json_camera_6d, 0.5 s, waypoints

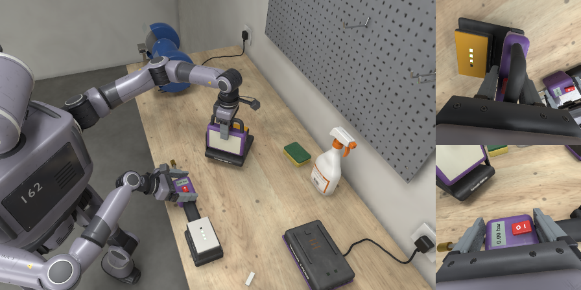R -99 136 1050, 80 12 59, 37 68 -64, 89. L 31 -46 1087, -2 70 71, -35 66 -66, 38. Camera 920, 1 -69 -73
{"right": {"position": [-0.099, 0.136, 1.050], "rotation": [0.471, -0.727, -0.500, 0.368, 0.677, -0.637], "gripper": 0.089}, "left": {"position": [0.031, -0.046, 1.087], "rotation": [0.935, 0.262, -0.237, -0.353, 0.661, -0.663], "gripper": 0.038}}

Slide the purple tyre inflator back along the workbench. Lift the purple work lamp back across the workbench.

{"right": {"position": [-0.099, 0.136, 1.048], "rotation": [0.476, -0.717, -0.508, 0.363, 0.687, -0.629], "gripper": 0.079}, "left": {"position": [0.060, -0.168, 1.196], "rotation": [0.988, 0.115, -0.103, -0.154, 0.717, -0.680], "gripper": 0.028}}
